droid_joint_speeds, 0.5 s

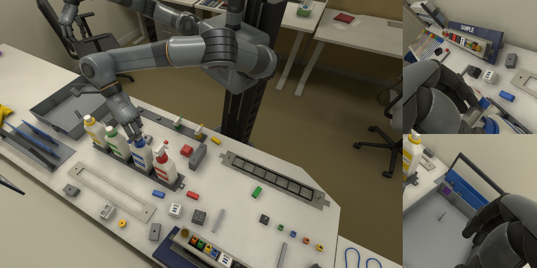R joints 35 89 -4 80 104 -86 -24, 549 -524 320, -1 0 -100, 88 48 -1, 37, tips 16 20 124, 26 73 125, 6 74 125, -13 40 67. L joints 122 34 -110 80 113 -104 150, 604 100 260, 0 -1 -100, 9 -100 1, 29, tips 17 -24 123, 26 -69 125, 6 -70 125, -13 -40 67. Torso joints 575. Base. Camera 668 582 794, -37 -48 -79, -79 62 0

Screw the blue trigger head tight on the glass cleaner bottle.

[-0.01, -0.01, 0.00, -0.01, 0.00, 0.01, -0.01, 0.61, 0.000, 0.000, 0.000, 0.000, 0.000, 0.000, 0.000, 0.000, 0.000, 0.000, 0.000, 0.000, 0.03, -0.15, -0.13, -0.23, 0.24, -0.05, 0.13, 0.69, 0.000, 0.000, 0.000, 0.000, 0.000, 0.000, 0.000, 0.003, 0.001, 0.000, 0.000, 0.000, 0.005, 0.000, 0.000, 0.000]
